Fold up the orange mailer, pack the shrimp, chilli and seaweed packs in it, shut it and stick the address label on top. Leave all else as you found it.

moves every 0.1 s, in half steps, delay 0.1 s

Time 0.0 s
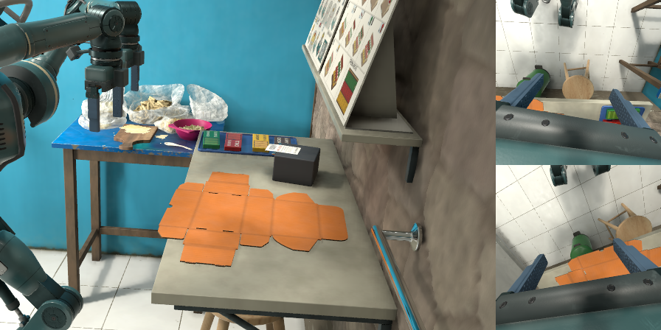C521 R428598565500600500519500598110e380556509 L423604650499600500520500598110e379559710

hold
R500496500 L500496500
R500486500e500486500 L500486500e500486500
R500470500e500470500 L500470500e500470500
R500458500e500460500 L500458500e500458500
R500450500e500456502 L500450500e498456498
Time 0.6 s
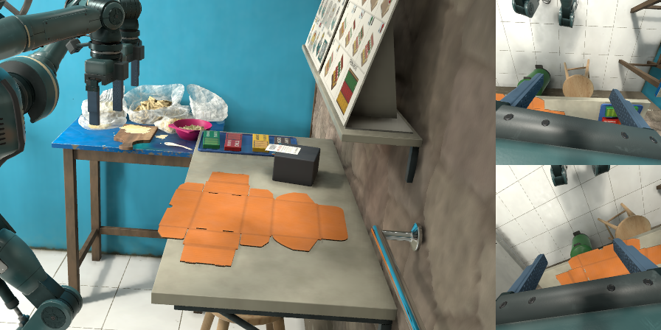C521 R428591565500600500519500598110e380551509 L423597650499600500519500598110e379553710

R500450500e500456502 L500450500e498456498
R500458500e500458500 L500456500e500458500
R500462500e500458500 L500460500e500458500
R500460500e500458500 L500460500e500458500
R500458500e500458500 L500460500e500458500
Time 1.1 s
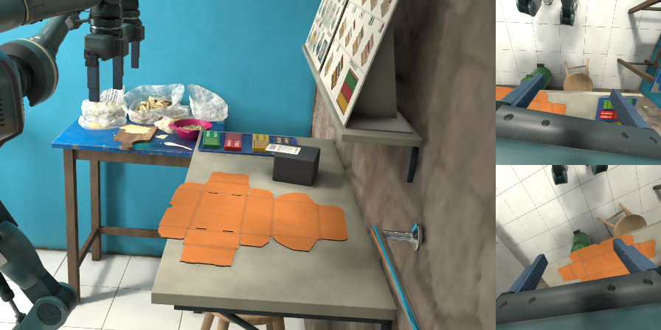C521 R428580565500600500519500598110e380539509 L423586650499600500519500598110e378541709

R500458500e500460500 L500460500e500460500
R500460500e500462500 L500460500e500460500
R500462500e500460500 L500460500e500460500
R500462500e500460498 L500462500e500460502
R500468500e501462496 L500470500e502462502
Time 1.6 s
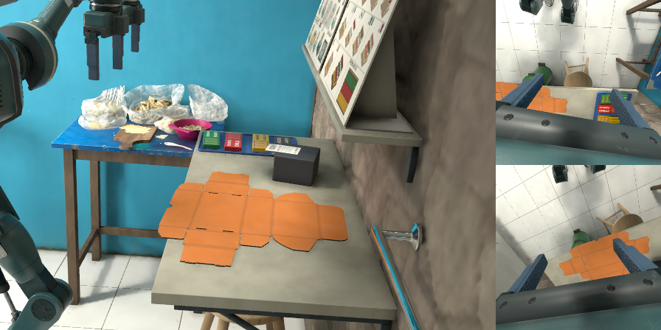C521 R428567565500600500519500598110e380528509 L423574650500600500520500598110e378530709

R500482500e501472496 L500482500e502474502
hold
hold
hold
hold
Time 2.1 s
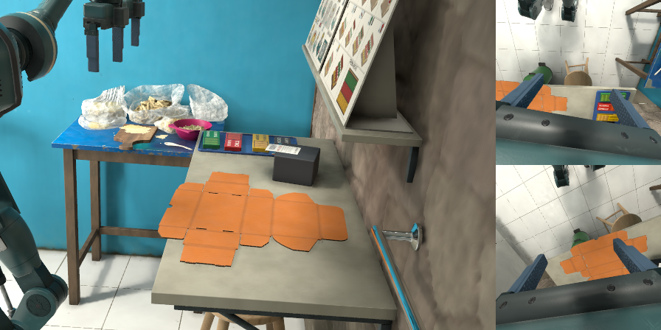C521 R428566565500600500520500598110e380525509 L423573650499600500519500598110e379527710

hold
B503500502
B512499508
B526497518
B541496527
B552496534
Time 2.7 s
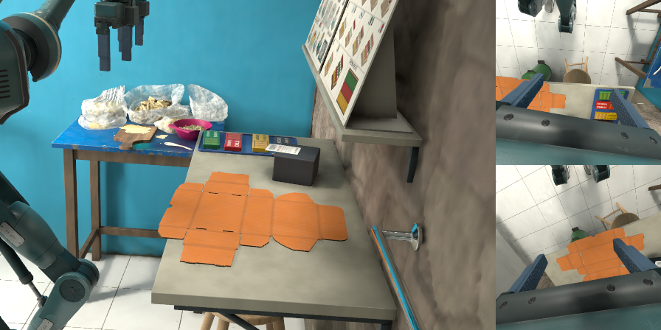C521 R439566567500600500515500599110e394525508 L430572652500600500515500599110e383527709

B557496538
B558496540
B556496538
B550496534
B541496528
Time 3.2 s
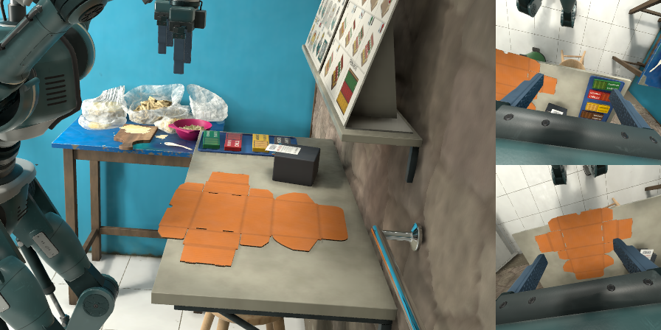C521 R476566576499600500499500600110e437525511 L454573659499600500499500600110e397527708

B528497519
B514499509
hold
hold
hold
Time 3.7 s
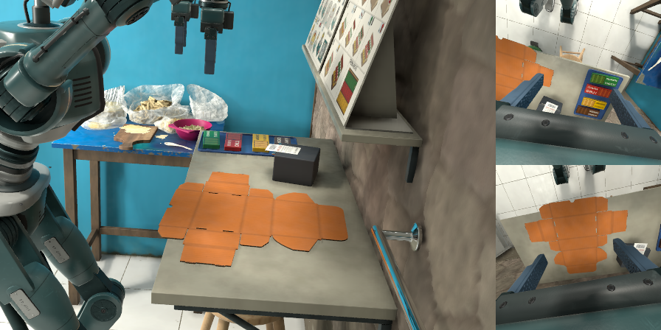C521 R481566579500600500497500600110e447525513 L457573661499600500497500600110e401527708

hold
hold
hold
R504508490500512500496 L502500512498486500500
R507518481500528500487 L506502527496470501492
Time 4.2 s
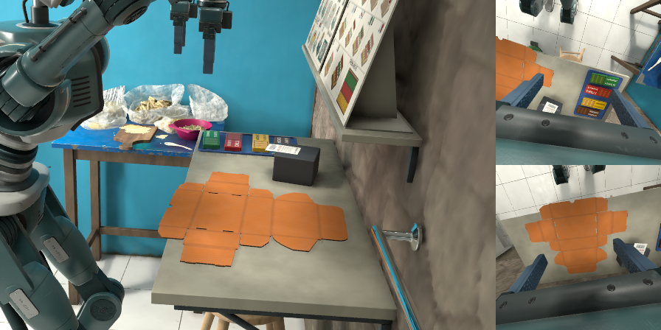C521 R482567578500600500500500600110e447525512 L458573661500600500493500600110e400527708

R514532466500550500500 L511502546494448501500
R519542455500566500486e487504468 L512502563492430501485
R521550447500576500500e485504465 L511504573488420502500
R522554441500584500487e486506463 L509508581486414502493
R524554441500586500500e485508465 L505514584485412504500
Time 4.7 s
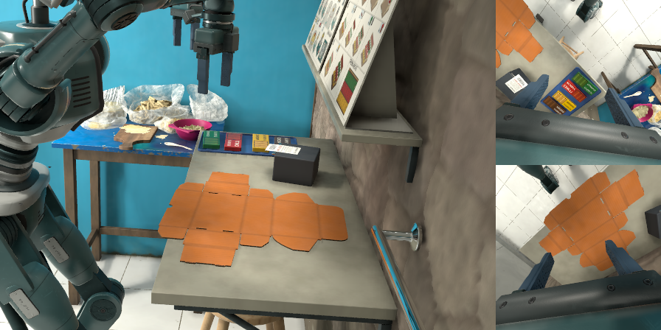C521 R487579565499600500559500581078e444526503 L460574678501599490434509574088e393536715

R524554441500586500487e487508469 L501518583483412505493
R524554439498586500500e488508472 L497524581479414507500
R524554441498584498487e495516471 L496528576478416509492
R520552449500578498500e503528468 L495534566478424511500
R519550455500572500500e507536469 L497536554478432511500e479558517
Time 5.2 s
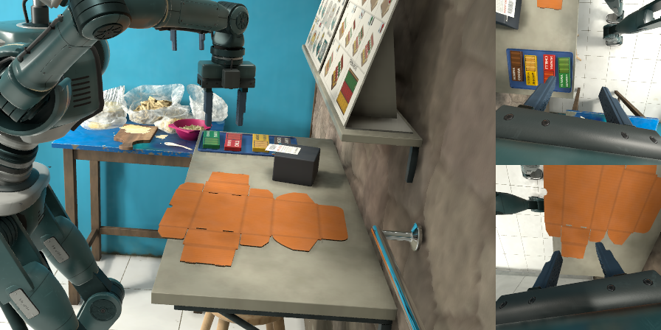C521 R494593550500600500599500515054e442531495 L460581699509596474401510503073e386555724

R521552461500570500489e510538473 L501544547475434514491e467514501
R524562461500578500500e514544476 L503556545472426520500e462490494
R527570460500584500486e516550476 L511568534468424525490e479492495
R526576462498586500500e517550481 L526578516465426529500
R528578466498586500486e516544486 L540584492464430535488
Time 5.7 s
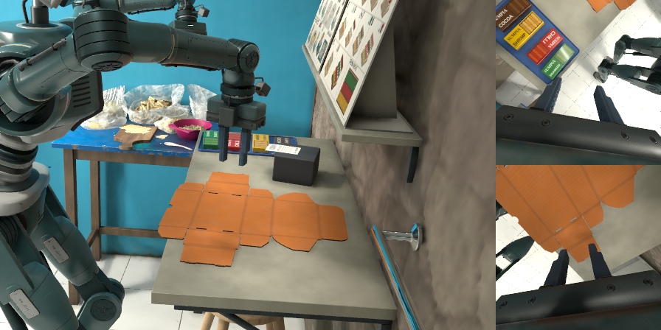C521 R500611539500600500583500444031e446543489 L462597708514588455422482440054e381557724

R528576466500586498500e514548486 L554582464465438539500
R526576466500584498487e514548488 L564572443469448540488
R525570468500578498500e513544492 L566554430478462537500e588652504
R523564471500570500489e513544494 L565536421487472532491
R520566475500564500500 L570518402493480529500
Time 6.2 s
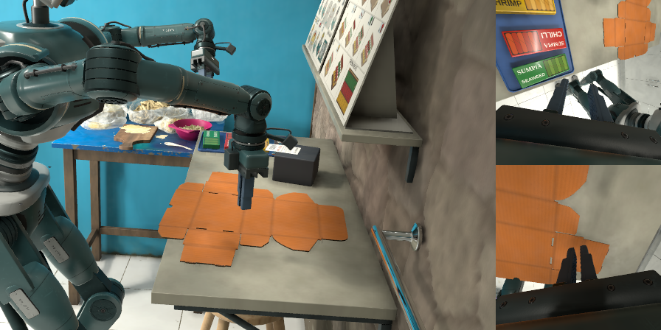C521 R508632530500600500516500401000e450556486 L481615691507579440469444423025e401587725

R516568478500556498500 L568508389499484528493
R510558489500536498500 L565494385504488525500
R505548497498516500500 L559484384509490522493
R504534503 L551474383514492516500
R502522502500502500500 L545468386518492511497e592474444
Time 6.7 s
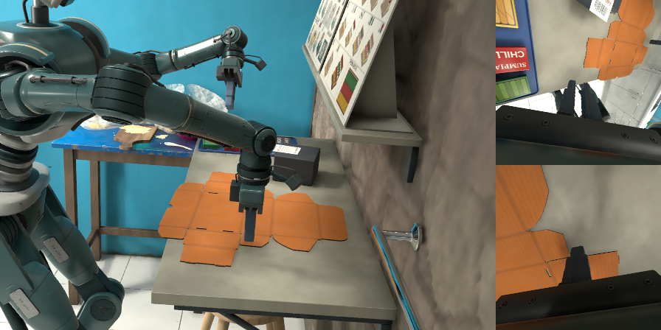C521 R510645528500600499493499400000e454562488 L496612662496584445486445417011e432598711

R500510500 L536462390521492507500e579448452
L529460395522494503494e571446449
L523468405522494500500e561450447
L520484414523496498500e553454446
L522514429523496498500e543478446
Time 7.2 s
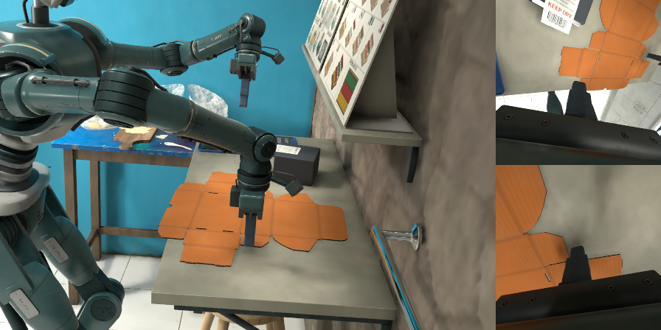C521 R510646528500600500493500400000e454563488 L505604633497594466493466406000e451584696

L525546443523498498500
L529574456523500498500
L532592465523500498500
L532598465525500498500
L532596465525500498500
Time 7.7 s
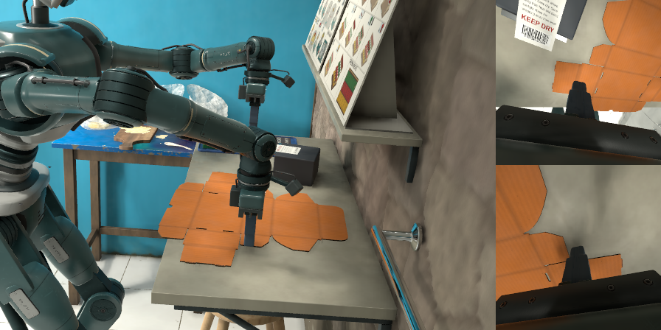C521 R510646528500600500493500400000e454563488 L513626621498599489493489401000e460587681

L527592468521500497500
L520584475517500497500
L513572482511500498500
L508556489504500499500
L503538494
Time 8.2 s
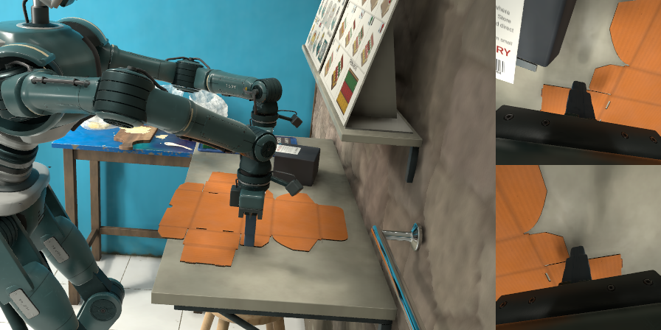C521 R510646528500600500493500400000e454563488 L517644616500600500493500400000e463593669

L501524496
L500510498
hold
L500500500
hold
R500502502 L500500498
R503510505 L499506492
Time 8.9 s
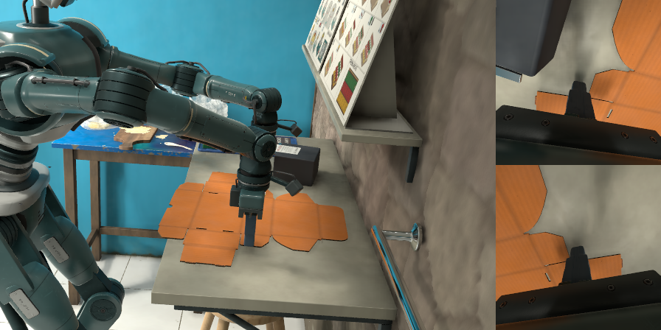C521 R510647528500600500493500400000e454563488 L517648616500600500493500400000e463595669

R505518507 L500514486
R505518509 L500518486502500500500
R502514511 L500514488
R502508512 L498510489
R502504511 L498506489
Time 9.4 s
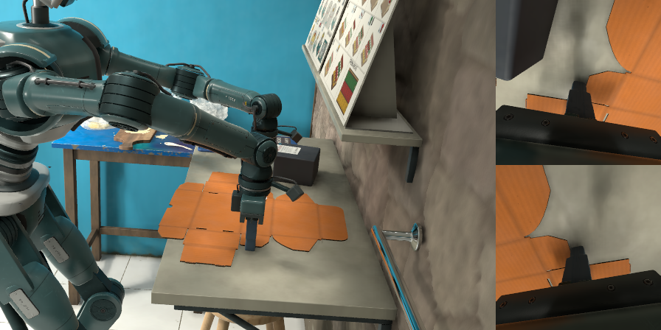C521 R511650530500600499493499400000e456565490 L517651612500600501493501400000e463596665

R501504508
R501502506 L499502494
R501492506 L499492494
R501480508 L499478494
R502464514 L498464488
